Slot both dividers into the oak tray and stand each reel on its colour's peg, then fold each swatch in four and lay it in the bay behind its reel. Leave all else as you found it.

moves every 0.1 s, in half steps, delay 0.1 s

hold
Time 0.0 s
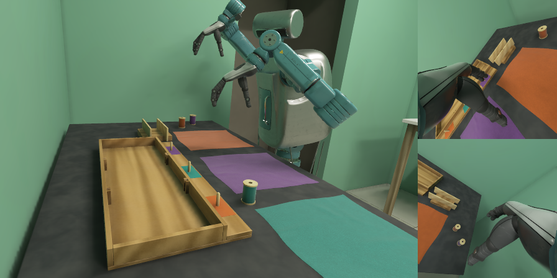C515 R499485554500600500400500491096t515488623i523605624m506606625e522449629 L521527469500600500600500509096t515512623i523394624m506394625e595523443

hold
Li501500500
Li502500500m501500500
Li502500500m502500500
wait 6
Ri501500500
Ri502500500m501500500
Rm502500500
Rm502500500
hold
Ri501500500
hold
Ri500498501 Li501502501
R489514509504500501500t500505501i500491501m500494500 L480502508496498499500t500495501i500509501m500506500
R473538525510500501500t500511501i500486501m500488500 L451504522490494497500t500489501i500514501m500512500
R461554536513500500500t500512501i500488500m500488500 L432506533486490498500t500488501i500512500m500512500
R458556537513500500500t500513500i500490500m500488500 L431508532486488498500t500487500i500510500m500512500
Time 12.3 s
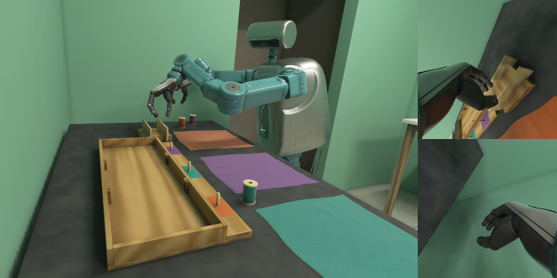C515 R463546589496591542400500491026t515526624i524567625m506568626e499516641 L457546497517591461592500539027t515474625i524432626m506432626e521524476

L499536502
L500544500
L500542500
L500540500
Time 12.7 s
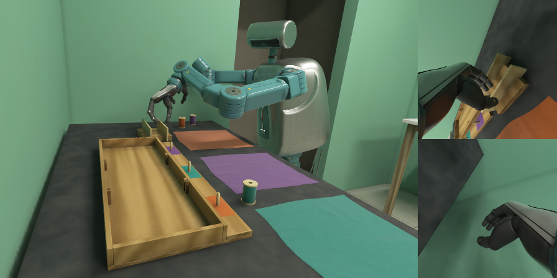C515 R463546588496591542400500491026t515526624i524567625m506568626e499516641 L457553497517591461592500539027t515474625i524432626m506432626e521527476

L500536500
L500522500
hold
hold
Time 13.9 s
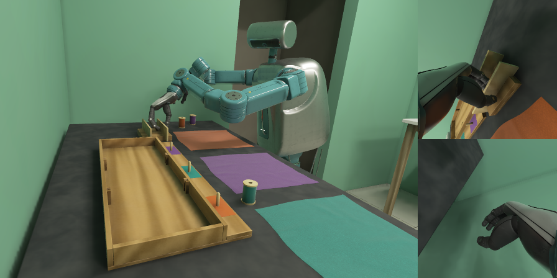C515 R463546588496591542400500491026t515526624i524567625m506568626e499516641 L457559497517591461592500539015t515468625i524438626m506438626e523531476

Lt500494499i500507499m500506499
Lt500494499i500507499m500506499
Lt500499500i500506500m500501500
Lt500495498i500501499m500501499
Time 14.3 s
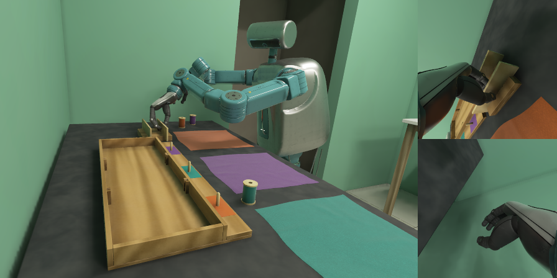C515 R463546588496591542400500491026t515526624i524567625m506568626e499516641 L457559497517591461592500539003t515463625i524445626m506444626e523531476

Lt501490497i499502498m500503498
R492500512e502492513 L500492500
R476500534e503474535 L500472500i499504498m500504498
R460500556e507462555 L500446500
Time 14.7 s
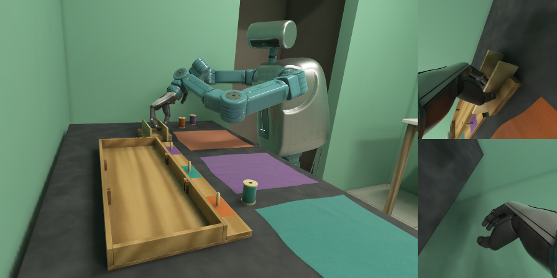C515 R462546589496591542400500491026t515526624i524567625m506568626e499515642 L457558497517591461592500539002t516461624i524444625m507444625e523531476

R450502570e512474561 L500424500
R446500575e514490559 L496428505500508500500e490452499
R445500579e515498556 L491456514500522500500
R449502572 L487482519501532498500
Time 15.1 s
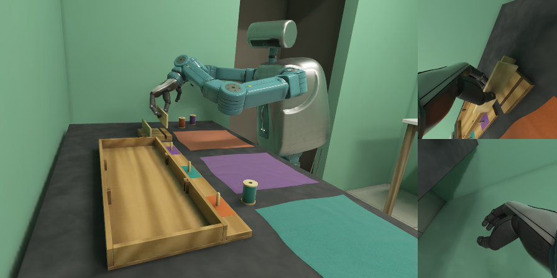C515 R452546603496591542400500491026t515526624i524567625m506568626e502510654 L457545498515591461593500537002t516462625i524445625m507445625e521523476

R457500562 L484494522501536498500
R499500502500500500500 L503502499500492500500
hold
hold
